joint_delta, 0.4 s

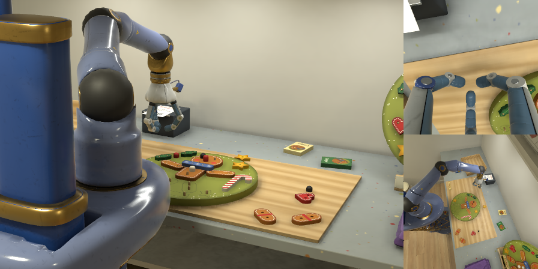R joints -39 71 -47 58 48 69 127, 641 199 64, 0 0 -100, -64 -77 0, 23, tips 0 -19 133, 17 10 133, -17 10 132. Torso joints 542. Base. Camera -1008 -715 650, 86 41 -30, 43 -90 2

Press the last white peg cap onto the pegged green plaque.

R499500500500500499501501t500500500i499499500m499500500 B500511500
